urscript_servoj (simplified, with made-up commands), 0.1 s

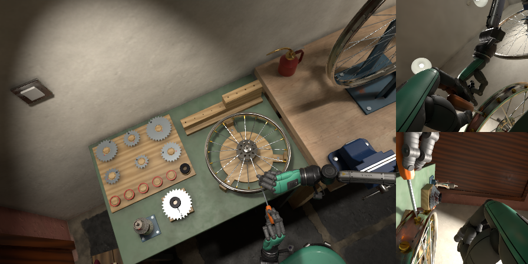R joints 51 47 -72 98 -25 9 25, 554 -23 147, 83 36 -42, -25 92 31, 0, tips 21 44 80, 18 46 124, 6 44 75, -10 40 66, -23 39 60. L joints 12 11 -48 56 18 82 -30, 441 9 56, 92 -31 23, 31 25 -92, 11, tips 15 -32 124, 24 -58 125, 7 -58 125, -10 -43 56, -22 -41 51. Torso joints 331. Base. Camera 387 207 1181, 39 -13 -91, -54 -83 -11
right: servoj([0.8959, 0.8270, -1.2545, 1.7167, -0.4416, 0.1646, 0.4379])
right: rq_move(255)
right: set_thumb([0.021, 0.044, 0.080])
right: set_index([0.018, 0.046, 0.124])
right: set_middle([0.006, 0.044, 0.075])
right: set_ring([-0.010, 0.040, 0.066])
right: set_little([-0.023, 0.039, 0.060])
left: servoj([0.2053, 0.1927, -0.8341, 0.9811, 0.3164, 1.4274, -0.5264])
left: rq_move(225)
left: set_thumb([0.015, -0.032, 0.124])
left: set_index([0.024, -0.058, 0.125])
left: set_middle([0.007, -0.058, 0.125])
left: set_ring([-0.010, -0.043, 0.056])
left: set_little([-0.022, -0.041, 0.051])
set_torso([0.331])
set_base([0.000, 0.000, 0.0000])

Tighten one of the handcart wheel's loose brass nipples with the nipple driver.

right: servoj([0.8953, 0.8265, -1.2536, 1.7151, -0.4413, 0.1660, 0.4376])
right: set_index([0.017, 0.047, 0.125])
right: set_ring([-0.010, 0.040, 0.067])
left: servoj([0.2064, 0.1931, -0.8328, 0.9822, 0.3173, 1.4216, -0.5247])
left: rq_move(255)
left: set_thumb([0.018, -0.052, 0.117])
left: set_index([0.021, -0.047, 0.121])
left: set_middle([0.006, -0.048, 0.120])
